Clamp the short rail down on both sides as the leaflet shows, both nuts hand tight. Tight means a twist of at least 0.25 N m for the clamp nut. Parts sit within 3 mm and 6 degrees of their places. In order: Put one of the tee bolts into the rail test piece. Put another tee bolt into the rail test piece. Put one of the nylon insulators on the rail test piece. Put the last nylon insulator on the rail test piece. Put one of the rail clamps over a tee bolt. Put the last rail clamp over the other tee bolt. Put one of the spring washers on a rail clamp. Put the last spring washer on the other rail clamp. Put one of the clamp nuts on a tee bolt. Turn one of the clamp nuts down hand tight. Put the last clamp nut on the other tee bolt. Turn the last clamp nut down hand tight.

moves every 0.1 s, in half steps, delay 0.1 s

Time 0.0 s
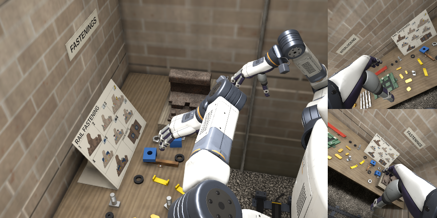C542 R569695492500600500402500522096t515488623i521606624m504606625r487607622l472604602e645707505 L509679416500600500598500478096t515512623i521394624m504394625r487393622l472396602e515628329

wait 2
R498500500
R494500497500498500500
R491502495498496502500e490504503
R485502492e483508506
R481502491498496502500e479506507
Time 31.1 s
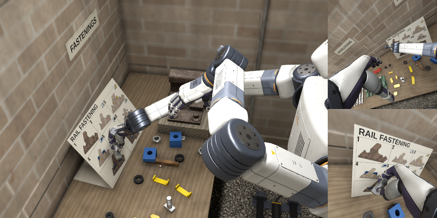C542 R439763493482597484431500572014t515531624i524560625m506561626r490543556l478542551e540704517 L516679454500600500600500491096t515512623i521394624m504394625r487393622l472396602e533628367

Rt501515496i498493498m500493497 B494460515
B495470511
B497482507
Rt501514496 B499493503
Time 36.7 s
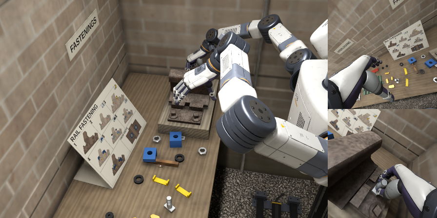C542 R525767621499597478400500505014t515531625i524560626m506561625r490543556l478542551e607686587 L519679467500600500600500496096t515512623i521394624m504394625r487393622l472396602e541628382

R497506492
R500500488
R502498488
R502498488
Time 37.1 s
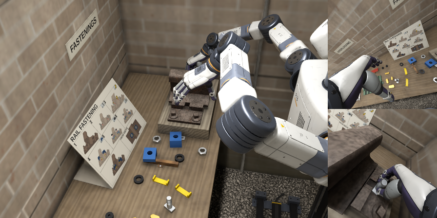C542 R525771620497598479401500512014t515531625i524560626m506561625r490543556l478542551e608686587 L519679467500600500600500496096t515512623i521394624m504394625r487393622l472396602e541628382

R502498488
R500498488500490500500
R495496489500478500500
R493498489500474500500e474510498
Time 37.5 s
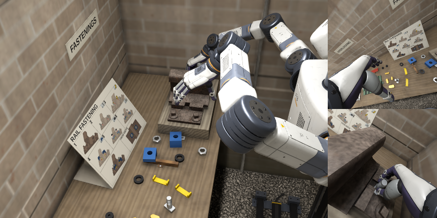C542 R525771618498598479400500510014t515531625i524560626m506561625r490543556l478542551e609685587 L519679467500600500600500496096t515512623i521394624m504394625r487393622l472396602e541628382

R494498487500476500500
R494496485500484500500
R497498481
R498496484
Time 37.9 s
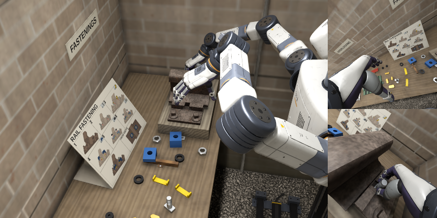C542 R524771615501598479400500494014t515531625i524560626m506561625r490543556l478542551e605687586 L519679467500600500600500496096t515512623i521394624m504394625r487393622l472396602e541628382

R498496486
R499498490
R499500492t501509498i499496499m500496499
Rt500503499i500499499m500499499
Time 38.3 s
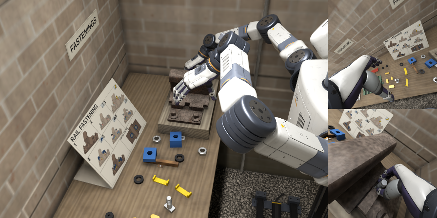C542 R523771612501598479400500493014t515531625i524560626m506561625r490543556l478542551e606686586 L519679467500600500600500496096t515512623i521394624m504394625r487393622l472396602e541628382

Rt500499500i500501500m500501500
Rt500497500i500503500m500503500
Rt500495500i500505500m500505500
Rt501493500i500509500m500508500r500498504l501498502
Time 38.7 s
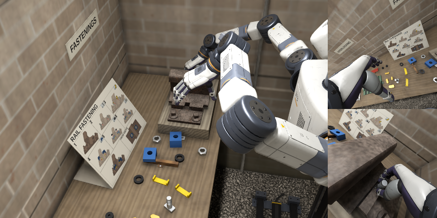C542 R523771612501598479400500493019t515528625i524562626m506563626r490543556l478542551e606686586 L519679467500600500600500496096t515512623i521394624m504394625r487393622l472396602e541628382

Rt500496500i500507500m500506500l500499503
Rt500499500i500504500m500503500r500498507l500498506
Rr500500504
Rr500500504l500500503
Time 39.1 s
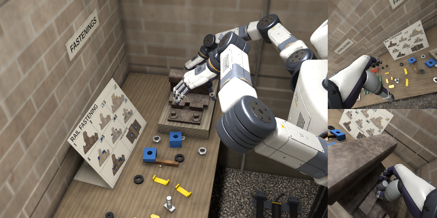C542 R523771612501598479400500493031t515523625i524569625m506570625r490541562l478539556e606686586 L519679467500600500600500496096t515512623i521394624m504394625r487393622l472396602e541628382

Rl501500502
Rr500500502
hold
Rr500499501l500500501
hold
Rr500499501
R500500502
hold
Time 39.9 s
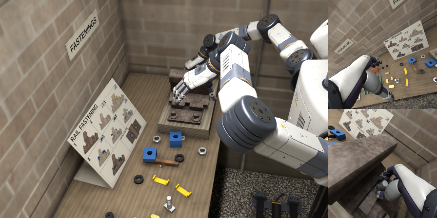C542 R523771612501598479400500493031t515524625i524570625m506570625r490540566l479539559e606686586 L519679467500600500600500496096t515512623i521394624m504394625r487393622l472396602e541628382

hold
hold
R500478498t500496500i500505500m500505500
R500452498
R499418494
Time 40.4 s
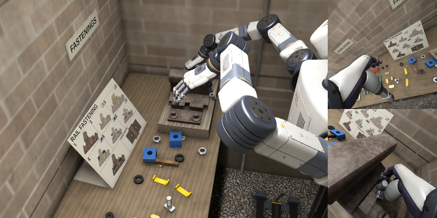C542 R523770612501598479400500493033t515523625i524571626m506571625r490540566l479539559e606686587 L519679467500600500600500496096t515512623i521394624m504394625r487393622l472396602e541628382

R498394484502500500500
R494380471504502501500
R492382456504502501500
R490396438504504501500
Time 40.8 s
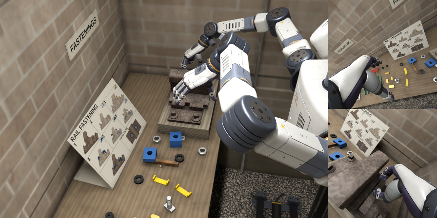C542 R523750609501598480400500494040t515520625i524574626m507575626r490540566l479539559e615678587 L519679467500600500600500496096t515512623i521394624m504394625r487393622l472396602e541628382

R487410421506504501500
R483430403508504499500
R481450388510506499500
R480474380510506499500
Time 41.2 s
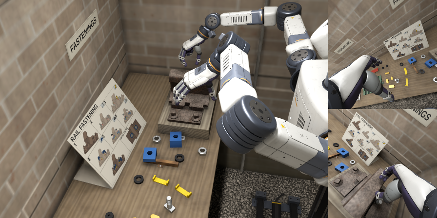C542 R520731593500599485400500496040t515520625i524574626m507575626r490540566l479539559e623673587 L519679467500600500600500496096t515512623i521394624m504394625r487393622l472396602e541628382

R479492374510506501500
R477510374510506501500
R477520376510506499500
R479530378510506499500
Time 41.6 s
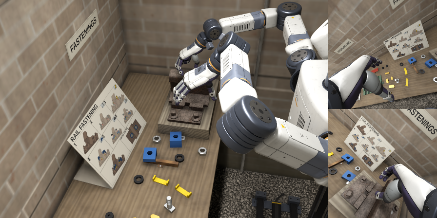C542 R515728568499600493400499501040t515520625i524574626m507575626r490540566l479539559e621673587 L519679467500600500600500496096t515512623i521394624m504394625r487393622l472396602e541628382

R479536378510508499500
R481542378510508499500
R480544382510506499500e402554482
R480550384510506499500e393558471
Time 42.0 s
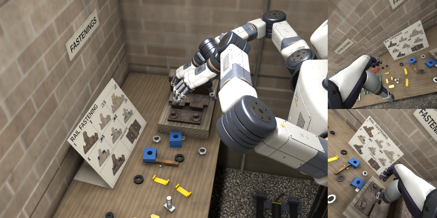C542 R511735543500600501400500505040t515520625i524574626m507575626r490540566l479539559e605682587 L519679467500600500600500496096t515512623i521394624m504394625r487393622l472396602e541628382

R480552384510506499500e388560460
R480556384510506499500
R480556386512504500500
R481558388512504500500
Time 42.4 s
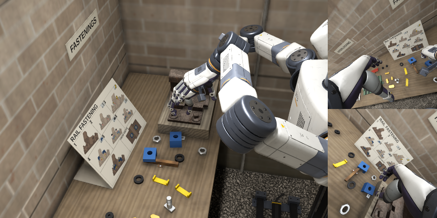C542 R506746519501600508400500510040t515520625i524574626m507575626r490540566l479539559e583695579 L519679467500600500600500496096t515512623i521394624m504394625r487393622l472396602e541628382

R484558387510506499500
R482558384510506499500e411560401
R482554386510506499500e418552392
R480552382510506499500e426546383
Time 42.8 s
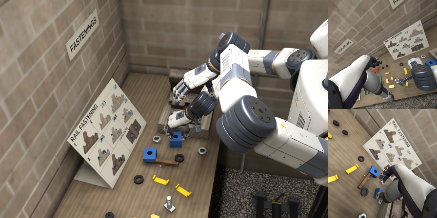C542 R502758497502599516401500514040t515520625i524574626m507575626r490540566l479539559e562709561 L519679467500600500600500496096t515512623i521394624m504394625r487393622l472396602e541628382

R480550382510506499500e435542376
R480546382510504497500
R482544380510504497500
R482540384510506499500
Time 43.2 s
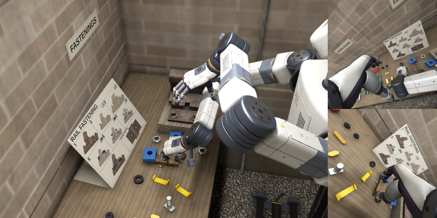C542 R498767476504597522402500517040t515520625i524574626m507575626r490540566l479539559e548718536 L519679467500600500600500496096t515512623i521394624m504394625r487393622l472396602e541628382

R483536391510506499500e476514371
R486528411508504499500e485504393
R489518432506502499500
R492512454
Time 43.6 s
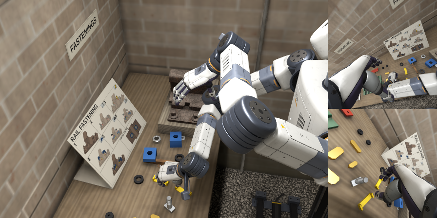C542 R494775453507595530402500521040t515520625i524574626m507575626r490540566l479539559e542721510 L519679467500600500600500496096t515512623i521394624m504394625r487393622l472396602e541628382

R496508471
R498506486500500500500
R497502492
R499502496
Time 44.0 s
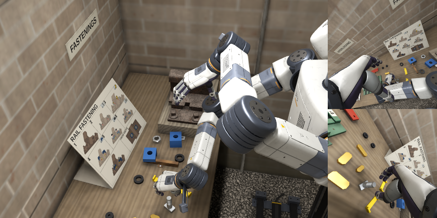C542 R493777444507595532402500522040t515520625i524574626m507575626r490540566l479539559e542722501 L519679467500600500600500496096t515512623i521394624m504394625r487393622l472396602e541628382

hold
hold
hold
R500516502500502502500
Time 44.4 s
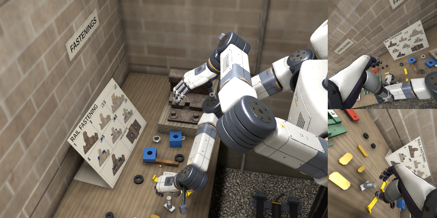C542 R493778443507595532402500522040t515520625i524574626m507575626r490540566l479539559e542722501 L519679467500600500600500496096t515512623i521394624m504394625r487393622l472396602e541628382

R500534502
R500546500
R500544500
R500542500
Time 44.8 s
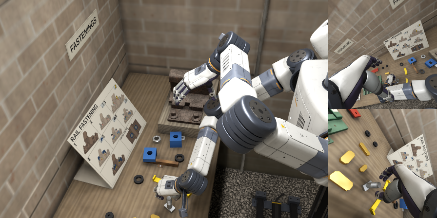C542 R493784443507595532403500523040t515520625i524574626m507575626r490540566l479539559e544724500 L519679467500600500600500496096t515512623i521394624m504394625r487393622l472396602e541628382

R500538502t500508500i500494500m500494500
R500530502t500514500i500488500m500487500
R500522500i500488500m500487500e501502494
R500510500t500506500i500494500m500494500
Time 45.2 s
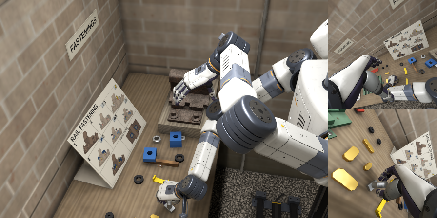C542 R493792444507595532403500523021t515529625i524566626m507566626r490540566l479539559e546727498 L519679467500600500600500496096t515512623i521394624m504394625r487393622l472396602e541628382

R500504500t500501499m500499499
Rt501509497i499496499m500496498r500501499l500500499
Rt502517494i499492497m499492496r500500497l501500497
Rt503522492i498489496m499490496
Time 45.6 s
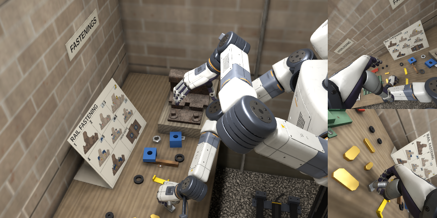C542 R493792444507595532403499523015t515532624i524563626m507562625r490540565l479539559e546727498 L519679467500600500600500496096t515512623i521394624m504394625r487393622l472396602e541628382

Rt503522492r500500497l501501497
Rt503524491i498488496m500489496r500500497
Rl500500498
Rt503523491m500490496r499500497l500500498
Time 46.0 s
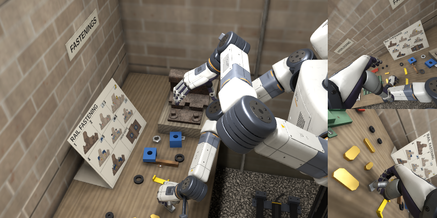C542 R493793444507595532403499523013t515533624i523562625m506561625r491540562l479540556e546727498 L519679467500600500600500496096t515512623i521394624m504394625r487393622l472396602e541628382

R499492506t502522492i498489496l500500498
R501476518502498500500t502521492m499491496r500501497l500501498
R506458543502494500500t502520493i498490497l500501498
R512444572500490500500t502519493m500492496r500501498
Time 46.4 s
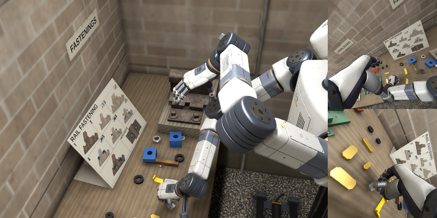C542 R493791445507595532403499522013t515533624i524562625m506561625r490540559l479540553e545727500 L519679467500600500600500496096t515512623i521394624m504394625r487393622l472396602e541628382

R516442599500488500500i499490497l500501499e497474621
R517446611500486500500t502518494m500492497r499501499l500501499e506468630
R518450616500486498500e518468630
R518452616500486498500t502517494r500502499e528464629
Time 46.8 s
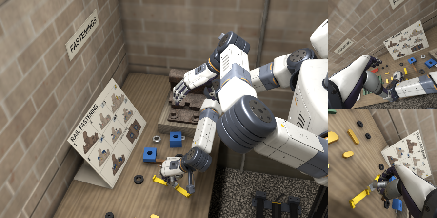C542 R497779466503595533401499513013t515534624i524563625m506562625r490541557l478542551e545722523 L519679467500600500600500496096t515512623i521394624m504394625r487393622l472396602e541628382

R518456614500486498500e537458624
R520458616500486500500e548452622
R520458618500484500500t501516495i498491497m500493497e560448617
R520460618500484500500e571446611
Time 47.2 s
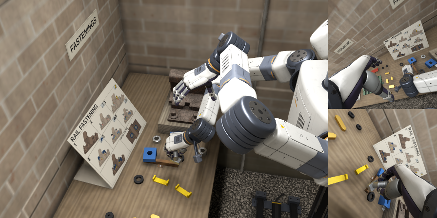C542 R501770490500595532400499502013t515534624i524563625m506561625r490543556l478542551e553714549 L519679467500600500600500496096t515512623i521394624m504394625r487393622l472396602e541628382

R520460618500486498500t501515495e580442604
R520462618500486498500e588440595
R520464618500486500500e597438586
R520470620500484500500e605438575
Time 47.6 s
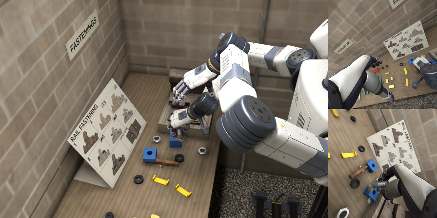C542 R505762515497595532400500491014t515533624i524563625m506561625r490543556l478542551e570702570 L519679467500600500600500496096t515512623i521394624m504394625r487393622l472396602e541628382

R519478622500484500500e609442562
R521490624500484500500e606446547
R521502622500486500500
R518510614500486500500
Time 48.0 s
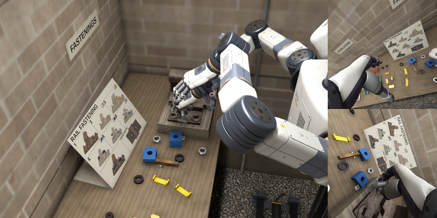C542 R509759540493595532402500480014t515533624i524563625m506561625r490543556l478542551e592690583 L519679467500600500600500496096t515512623i521394624m504394625r487393622l472396602e541628382

R517514597500488500500
R514514577500490500500
R509512554500492500500
R505508533
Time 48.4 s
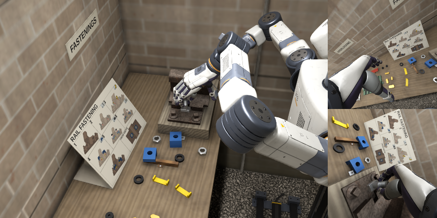C542 R513762559491595531404500472014t515533624i524563625m506561625r490543556l478542551e607683587 L519679467500600500600500496096t515512623i521394624m504394625r487393622l472396602e541628382

R503506519500498500500
R502504512
hold
hold
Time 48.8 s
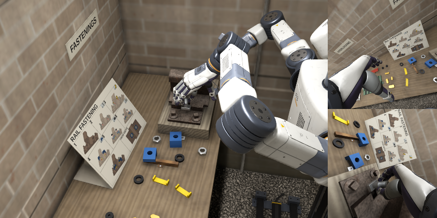C542 R513763563490595531405500470014t515533624i524563625m506561625r490543556l478542551e609682587 L519679467500600500600500496096t515512623i521394624m504394625r487393622l472396602e541628382

hold
hold
hold
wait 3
R500512500498512500500
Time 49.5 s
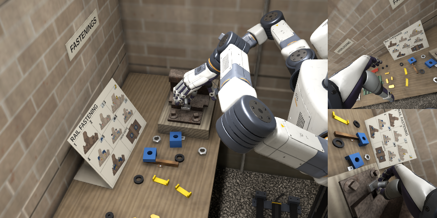C542 R513763563490595531404500470014t515533624i524563625m506561625r490543556l478542551e609682587 L519679467500600500600500496096t515512623i521394624m504394625r487393622l472396602e541628382

R498528502498524500500
R498536502498528500500
R498532502498524500500
R501520506500516500500
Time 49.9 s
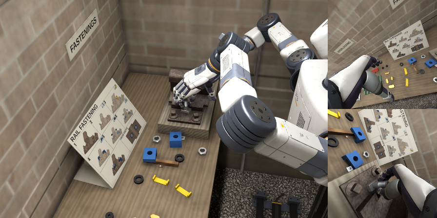C542 R513769563495595530401500485014t515533624i524563625m506561625r490543556l478542551e606685587 L519679467500600500600500496096t515512623i521394624m504394625r487393622l472396602e541628382

R503508508
R503500510
R500498512
R500500512
